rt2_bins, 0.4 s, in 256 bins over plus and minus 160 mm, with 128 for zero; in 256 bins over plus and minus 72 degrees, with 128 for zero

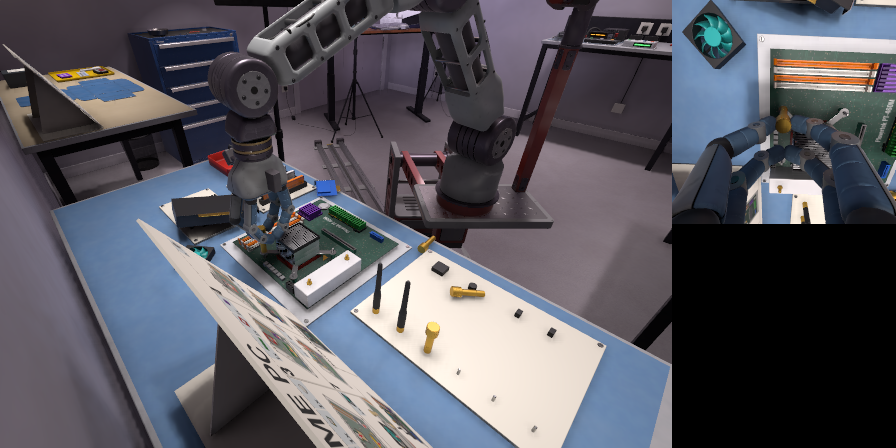R 683 -499 77, 1 0 -100, -74 67 -1, 12, tips 18 -14 146, 18 14 147, -18 6 143, -18 -6 143. Base. Camera 1159 -365 439, -81 -1 -59, -1 100 -1

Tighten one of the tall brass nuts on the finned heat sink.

0 120 131 128 127 129 193 223 128 123 129 128 134 129 128 131 129 128 124 129 128 128 128
